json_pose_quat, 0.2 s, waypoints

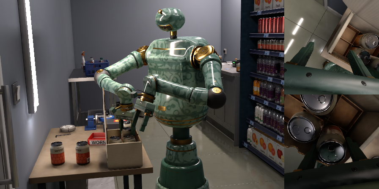R 385 -6 913, 1 1 -100, 23 -97 0, 64. L 459 177 997, 38 -10 -92, -23 -97 0, 81. Base. Camera 1394 1368 1417, -62 -76 -18, -77 64 -4
{"right": {"position": [0.385, -0.006, 0.913], "rotation": [0.003, -0.993, -0.116, -0.007], "gripper": 0.064}, "left": {"position": [0.459, 0.177, 0.997], "rotation": [0.025, 0.973, -0.115, 0.199], "gripper": 0.081}, "base": [0.000, 0.000, 0.000]}

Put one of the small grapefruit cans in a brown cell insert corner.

{"right": {"position": [0.385, -0.006, 0.895], "rotation": [0.003, -0.993, -0.116, -0.008], "gripper": 0.054}, "left": {"rotation": [0.024, 0.973, -0.116, 0.199]}}
